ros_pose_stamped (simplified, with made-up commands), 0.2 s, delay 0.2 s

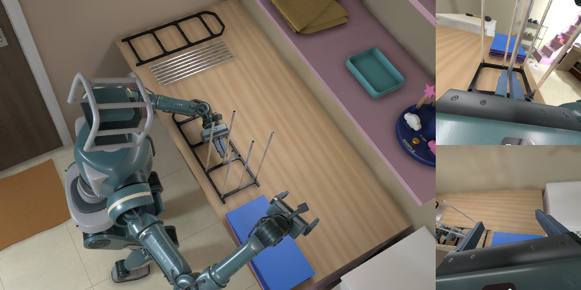R 513 -413 446, 74 36 -57, 44 -90 0, 110. L 450 3 80, 9 -98 -18, -100 -9 0, 7. Base. Camera 8 -785 1728, 23 44 -87, 94 -32 8
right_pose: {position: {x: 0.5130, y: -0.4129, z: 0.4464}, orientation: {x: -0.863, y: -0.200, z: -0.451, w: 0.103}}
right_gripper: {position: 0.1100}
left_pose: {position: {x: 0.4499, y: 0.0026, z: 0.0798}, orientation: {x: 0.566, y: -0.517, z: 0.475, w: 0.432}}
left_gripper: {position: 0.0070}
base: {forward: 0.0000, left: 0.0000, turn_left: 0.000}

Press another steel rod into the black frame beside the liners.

right_pose: {position: {x: 0.5131, y: -0.4130, z: 0.4463}, orientation: {x: -0.863, y: -0.200, z: -0.451, w: 0.103}}
left_pose: {position: {x: 0.4495, y: 0.0023, z: 0.0684}, orientation: {x: 0.567, y: -0.516, z: 0.475, w: 0.432}}
left_gripper: {position: 0.0000}
